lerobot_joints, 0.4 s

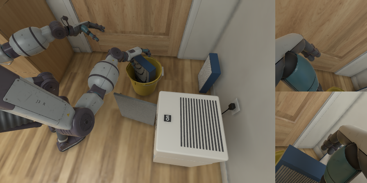R joints 47 15 -43 87 -37 -51 65, 744 -54 372, 37 -11 -92, 92 -4 38, 110, tips 21 -7 153, 30 123 154, 6 123 155. L joints 11 13 0 119 12 -30 81, 594 205 524, 60 -67 -44, -68 -72 17, 119, tips 21 13 152, 30 -130 154, 6 -130 154. Torso joints 263. Camera 316 -631 1172, 27 42 -87, 79 -61 -4
{"right_j1.pos": 47.0, "right_j2.pos": 15.5, "right_j3.pos": -42.6, "right_j4.pos": 86.7, "right_j5.pos": -36.6, "right_j6.pos": -50.7, "right_j7.pos": 65.2, "right_grip.pos": 93, "right_thumb_x.pos": 20.8, "right_thumb_y.pos": -7.5, "right_thumb_z.pos": 153.5, "right_index_x.pos": 29.6, "right_index_y.pos": 123.4, "right_index_z.pos": 154.4, "right_middle_x.pos": 6.0, "right_middle_y.pos": 123.1, "right_middle_z.pos": 154.8, "left_j1.pos": 11.3, "left_j2.pos": 12.8, "left_j3.pos": -0.3, "left_j4.pos": 119.3, "left_j5.pos": 11.9, "left_j6.pos": -29.8, "left_j7.pos": 81.3, "left_grip.pos": 100, "left_thumb_x.pos": 21.4, "left_thumb_y.pos": 13.5, "left_thumb_z.pos": 151.9, "left_index_x.pos": 29.9, "left_index_y.pos": -129.6, "left_index_z.pos": 153.6, "left_middle_x.pos": 5.8, "left_middle_y.pos": -130.1, "left_middle_z.pos": 154.5, "t1.pos": 263.1}

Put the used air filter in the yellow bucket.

{"right_j1.pos": 38.7, "right_j2.pos": 21.7, "right_j3.pos": -42.8, "right_j4.pos": 101.7, "right_j5.pos": -48.1, "right_j6.pos": -47.7, "right_j7.pos": 72.2, "right_grip.pos": 93, "right_thumb_x.pos": 21.0, "right_thumb_y.pos": -7.8, "right_thumb_z.pos": 153.5, "right_index_x.pos": 29.5, "right_index_y.pos": 123.8, "right_index_z.pos": 154.4, "right_middle_x.pos": 6.0, "right_middle_y.pos": 124.2, "right_middle_z.pos": 154.7, "left_j1.pos": 11.3, "left_j2.pos": 12.8, "left_j3.pos": -0.3, "left_j4.pos": 119.4, "left_j5.pos": 11.8, "left_j6.pos": -29.9, "left_j7.pos": 81.3, "left_grip.pos": 100, "left_thumb_x.pos": 21.3, "left_thumb_y.pos": 13.5, "left_thumb_z.pos": 151.9, "left_index_x.pos": 29.9, "left_index_y.pos": -129.5, "left_index_z.pos": 153.6, "left_middle_x.pos": 5.8, "left_middle_y.pos": -130.1, "left_middle_z.pos": 154.5, "t1.pos": 262.7}
